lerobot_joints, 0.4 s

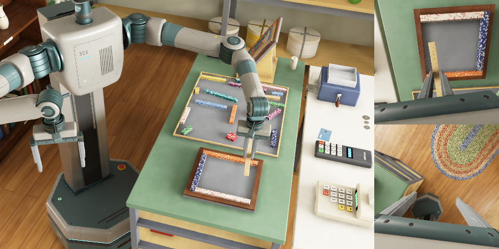R joints 102 65 -86 119 -78 100 -97, 491 -361 271, -1 0 -100, -47 -88 0, 128. L joints 88 37 -97 69 -89 84 -17, 726 330 95, -3 2 -100, -76 -65 1, 18. Torso joints 722. Base. Camera 1532 -737 1341, -57 51 -64, 64 77 4
{"right_j1.pos": 102.3, "right_j2.pos": 65.1, "right_j3.pos": -86.3, "right_j4.pos": 119.4, "right_j5.pos": -78.0, "right_j6.pos": 100.5, "right_j7.pos": -96.6, "right_grip.pos": 100, "left_j1.pos": 88.1, "left_j2.pos": 37.4, "left_j3.pos": -96.7, "left_j4.pos": 69.5, "left_j5.pos": -88.9, "left_j6.pos": 84.2, "left_j7.pos": -17.3, "left_grip.pos": 14, "t1.pos": 722.5, "forward.pos": 0.0, "left.pos": 0.0, "turn_left.pos": 0.0}

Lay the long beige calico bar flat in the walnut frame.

{"right_j1.pos": 102.4, "right_j2.pos": 65.2, "right_j3.pos": -86.3, "right_j4.pos": 119.6, "right_j5.pos": -77.9, "right_j6.pos": 100.5, "right_j7.pos": -96.5, "right_grip.pos": 100, "left_j1.pos": 84.6, "left_j2.pos": 22.9, "left_j3.pos": -96.2, "left_j4.pos": 44.9, "left_j5.pos": -89.0, "left_j6.pos": 82.7, "left_j7.pos": -32.0, "left_grip.pos": 0, "t1.pos": 722.5, "forward.pos": -0.3, "left.pos": 0.1, "turn_left.pos": 0.0}
